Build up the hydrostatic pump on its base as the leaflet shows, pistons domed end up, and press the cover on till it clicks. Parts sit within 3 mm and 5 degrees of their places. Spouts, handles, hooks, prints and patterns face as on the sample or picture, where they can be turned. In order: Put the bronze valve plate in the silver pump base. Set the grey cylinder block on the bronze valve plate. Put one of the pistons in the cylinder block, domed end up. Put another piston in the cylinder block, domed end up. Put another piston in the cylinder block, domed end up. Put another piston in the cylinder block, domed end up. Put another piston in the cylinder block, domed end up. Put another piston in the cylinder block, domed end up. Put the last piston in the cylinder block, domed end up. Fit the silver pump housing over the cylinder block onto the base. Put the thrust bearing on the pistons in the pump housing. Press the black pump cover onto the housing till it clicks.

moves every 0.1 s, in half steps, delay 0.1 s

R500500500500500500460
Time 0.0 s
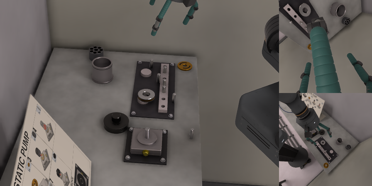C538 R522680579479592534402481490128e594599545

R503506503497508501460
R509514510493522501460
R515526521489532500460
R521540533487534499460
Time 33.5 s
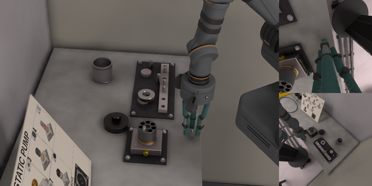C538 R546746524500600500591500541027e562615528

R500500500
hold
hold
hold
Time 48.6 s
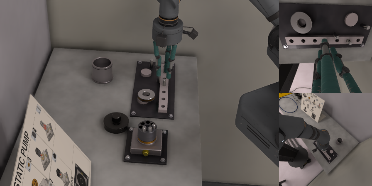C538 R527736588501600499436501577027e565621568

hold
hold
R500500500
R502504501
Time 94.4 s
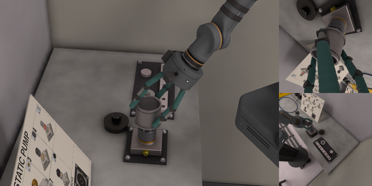C538 R509719514443582492581558512083e589614531

hold
hold
hold
hold
R500500500
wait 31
Re490492502
R501500503
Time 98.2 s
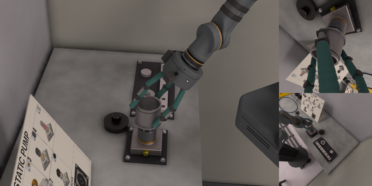C538 R509719514443582492581558512083e589614531

Re483488504
Re479484504
Re478484502
R500502500e474484500
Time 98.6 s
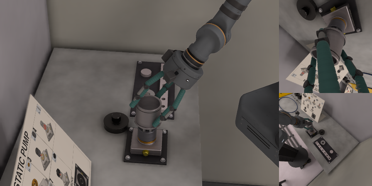C538 R509719514443582492581558512083e586612532

Re477486499
Re476488496
R501506503
R500514506
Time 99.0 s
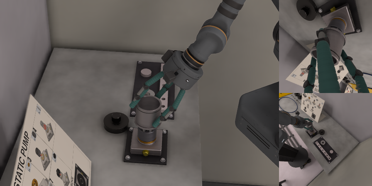C538 R509719514443582491581558512083e581608531

R500526506
R499536502
R500546500
R500548500
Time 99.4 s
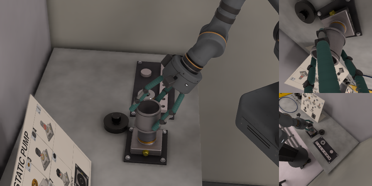C538 R509724515443582492581558512083e578612530

R500544500
R500538500
R500530500
R502520501
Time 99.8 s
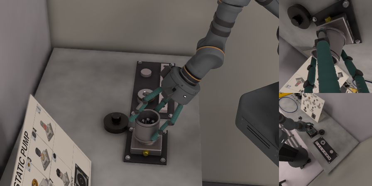C538 R508734515443582491581558512083e572619528

R502512501
R501510503
hold
hold
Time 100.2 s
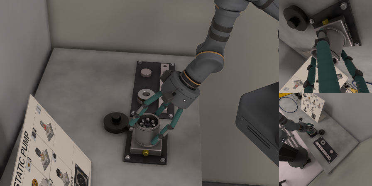C538 R509737514443581491581558511083e571621528

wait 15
R500504506
hold
R499504508
hold
hold
hold
hold
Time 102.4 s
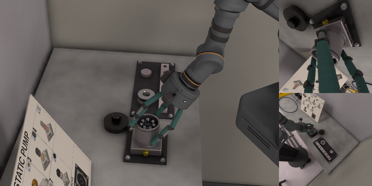C538 R509737514443582491581558512083e571621527

hold
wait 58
R499500502500500500500
hold
hold
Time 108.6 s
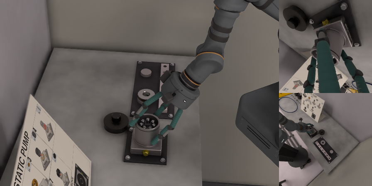C538 R509737514443582491581558512083e571621528

hold
R500500500
hold
hold
hold
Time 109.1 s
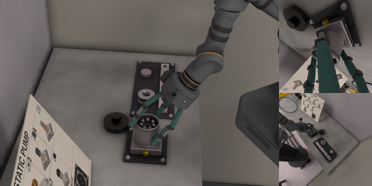C538 R509737514443582491581558512083e571621527

hold
R500500500500500500515
hold
hold
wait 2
